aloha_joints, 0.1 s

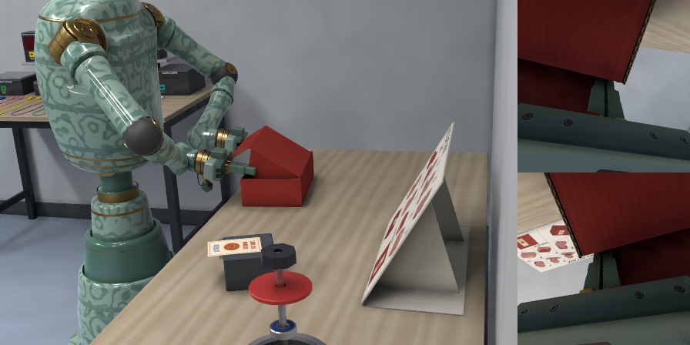R joints 52 27 -112 104 -3 -114 156, 455 -107 102, 99 -2 -15, 3 100 8, 2. L joints 54 28 -114 105 -1 -117 158, 451 121 102, 99 4 -15, -4 100 -4, 2. Torso joints 374. Base. Camera 906 -1857 686, -23 92 -31, 97 22 -7
[0.944, 0.488, -1.997, 1.832, -0.013, -2.045, 2.757, 0.02, 0.916, 0.467, -1.950, 1.807, -0.056, -1.995, 2.731, 0.02, 0.374, 0.000, 0.000, 0.000]

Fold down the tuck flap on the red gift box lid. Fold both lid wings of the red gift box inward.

[1.046, 0.560, -1.886, 2.022, 0.250, -1.953, 2.560, 0.00, 0.984, 0.543, -1.810, 1.998, 0.203, -1.912, 2.507, 0.00, 0.374, 0.000, 0.000, 0.000]
